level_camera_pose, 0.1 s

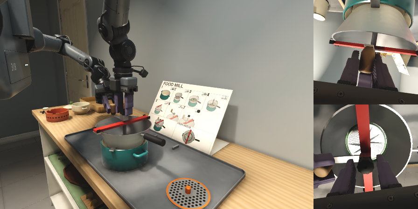R -115 178 609, 0 100 0, 77 0 -64, 40. L -167 186 659, 43 53 -73, 86 0 51, 27. Base. Camera 381, 1 24 97, 100 -2 0
R471545402500600500577500436040 L458546415543553427586500551027 B500500500

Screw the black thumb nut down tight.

R471545402500600500585500447000
